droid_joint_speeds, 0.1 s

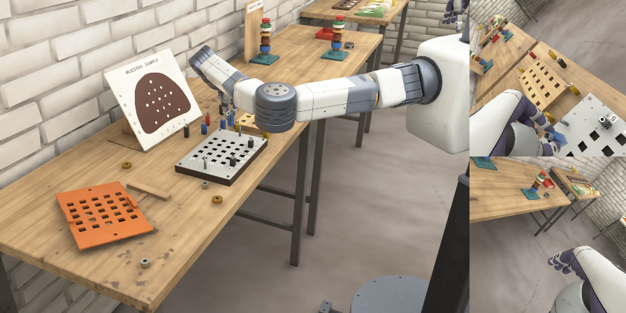R joints 118 74 -73 128 -94 113 -106, 398 -341 328, 0 0 -100, 88 -48 0, 96, tips 15 -12 123, 21 106 124, 4 106 125, -13 107 122, -28 104 102. L joints 61 85 -57 82 121 -79 -68, 471 501 121, 0 0 -100, -47 88 0, 3, tips 15 -33 125, 16 -57 126, 6 -45 64, -10 -41 57, -22 -42 51. Torso joints 656. Base. Camera -732 1107 726, 77 -40 -49, -46 -89 0

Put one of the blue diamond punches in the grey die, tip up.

[0.00, 0.01, 0.00, 0.00, 0.00, 0.00, 0.00, 0.00, 0.000, 0.000, 0.000, 0.000, 0.000, 0.000, 0.000, 0.000, 0.000, 0.000, 0.000, 0.000, 0.000, 0.000, 0.000, -0.08, 0.00, 0.03, -0.55, -0.05, -0.04, -0.25, 1.00, 0.000, 0.000, 0.000, 0.000, 0.000, 0.000, 0.000, 0.000, 0.000, 0.000, 0.000, 0.000, 0.000, 0.000, 0.000, 0.000, 0.000, 0.000, 0.00]
